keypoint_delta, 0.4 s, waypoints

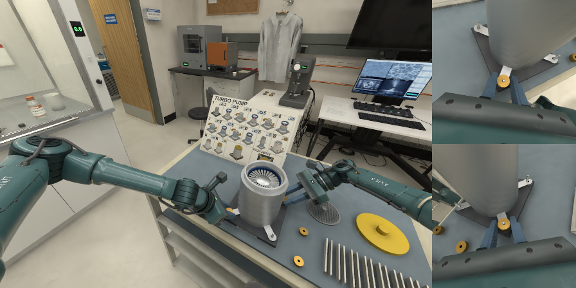R 251 497 378, -79 61 -4, -6 -1 100, 27. L 43 497 327, 58 77 27, 40 2 -92, 28. Base. Head 11 34. Camera 548, 0 57 82, 100 0 0

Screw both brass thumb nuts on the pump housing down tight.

R488499503500501495500501504 L511501503500499500500499500 B500500500
